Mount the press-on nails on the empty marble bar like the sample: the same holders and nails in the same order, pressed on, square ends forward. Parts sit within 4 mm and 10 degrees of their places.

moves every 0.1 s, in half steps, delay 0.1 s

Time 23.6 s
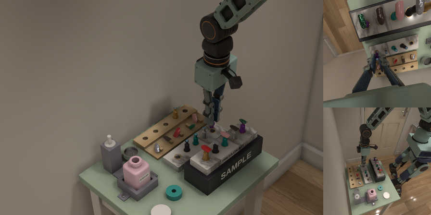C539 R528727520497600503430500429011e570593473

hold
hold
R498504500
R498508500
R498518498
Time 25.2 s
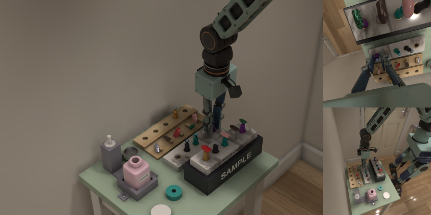C539 R528733520497600503429500429021e568596474

R500470500
R489452506
R469440518
R448446535
R430466549
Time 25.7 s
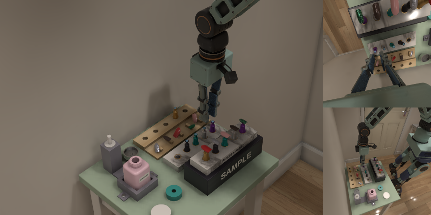C539 R523721523497600503429500429021e570593472

R421490554500500500503
R421508553500500500503
R437520541
R464530525
R484524511
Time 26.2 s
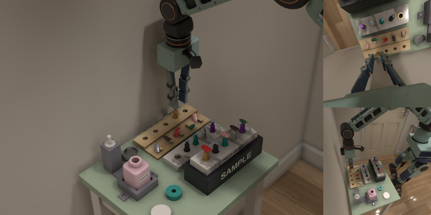C539 R505721535498600502429500429024e561609478

R495512503
hold
hold
hold
R500518502
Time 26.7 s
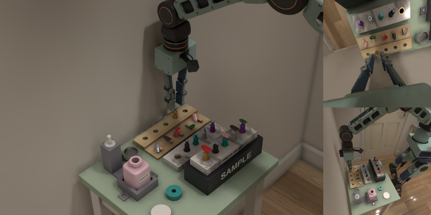C539 R503724536497600503429500429024e560612479

R501534504
R500540502
R498532500
R500520500
hold
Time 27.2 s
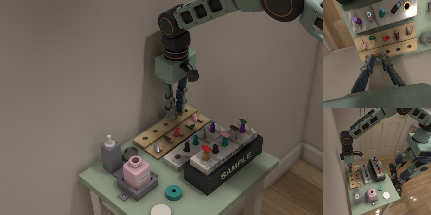C539 R503732537497600503429500429024e559617481

hold
R500500498500500500476
hold
hold
hold
hold
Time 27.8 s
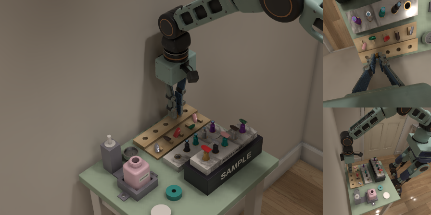C539 R503732536497600503429500429011e559617481

hold
R500496500
R500480500
R501462496
R502456469
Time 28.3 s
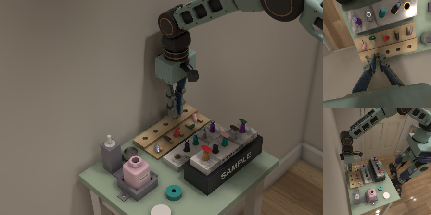C539 R503731536497600503429500429011e559616481

R502462438
R502476416
R502488406
R501498404
R502502406
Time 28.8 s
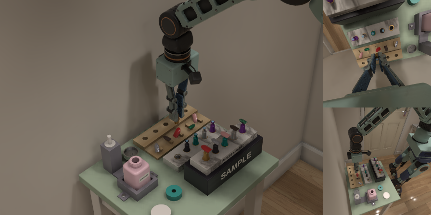C539 R504722517497600503429500429011e560599467

R502510410e494472448
R500516420
R499522445
R500524469
R502516487
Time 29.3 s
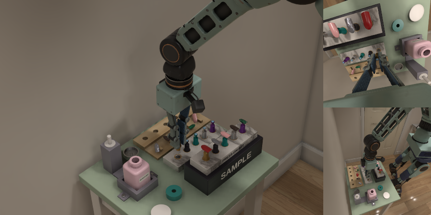C539 R504725498497600503429500429011e559595458

R500506498
hold
hold
R498502500
R496506501
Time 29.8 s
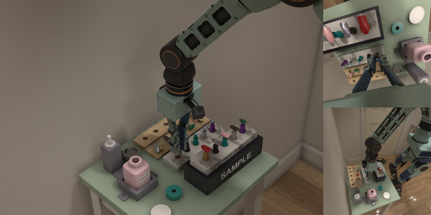C539 R504728496497600503429500429011e558596458

R498516500
R500524500
R500520500
R500510500
R500504500
